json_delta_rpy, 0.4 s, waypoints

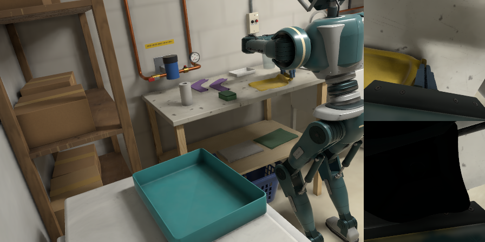R 352 -77 921, 0 -4 -100, -9 -99 5, 3. L 454 -96 920, 1 -5 -100, -8 -100 5, 3. Base. Camera -939 1079 1390, 88 -30 -38, -37 -92 -14

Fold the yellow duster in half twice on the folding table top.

{"right": {"position": {"x": -0.7, "y": 8.9, "z": 14.0}, "rotation": {"roll": 0.0, "pitch": 0.1, "yaw": 0.0}, "grip": 0.05}, "left": {"position": {"x": 1.1, "y": 8.2, "z": 14.0}, "rotation": {"roll": -0.2, "pitch": 0.0, "yaw": 0.1}, "grip": 0.05}, "base": {"forward": 0.1, "left": -0.3, "turn_left": 0.0}}
